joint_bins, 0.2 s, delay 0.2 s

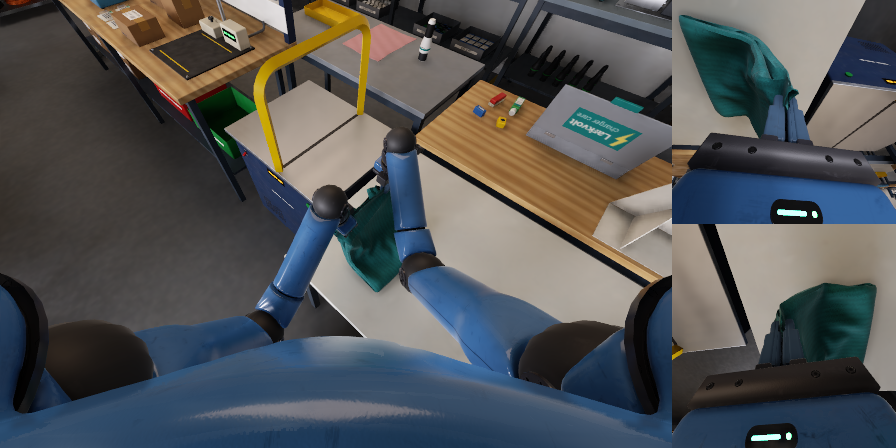R joints -7 29 87 -3 -106 -130, 621 -162 181, 16 -3 -99, -70 -71 -9, 6. L joints -31 11 113 -1 -106 -14, 473 -19 182, 27 -14 -95, 69 72 9, 7. Torso joints 736. Base. Head 0 60. Camera 97 0 846, 50 0 -87, 0 -100 0

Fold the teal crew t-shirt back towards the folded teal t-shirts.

128 125 136 127 127 128 11 126 126 134 125 128 126 16 128 128 128 128 128 128
